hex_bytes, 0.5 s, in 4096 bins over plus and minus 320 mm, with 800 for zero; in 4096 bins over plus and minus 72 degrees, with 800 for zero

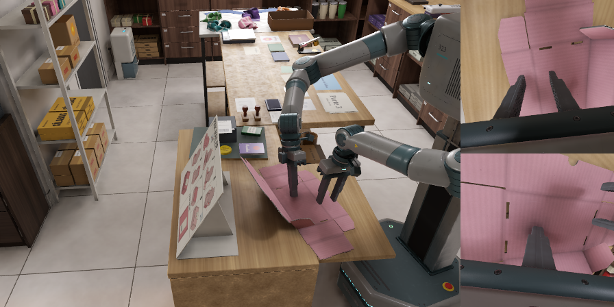R 219 923 1028, 8 92 -37, 32 -38 -87, 0. L 319 884 956, -14 99 3, -93 -12 -34, 47. Base. Camera 938, -1 58 81, 100 1 0

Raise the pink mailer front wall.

8007FB7FF800800800FFB7BB79B81382B835802603800800800
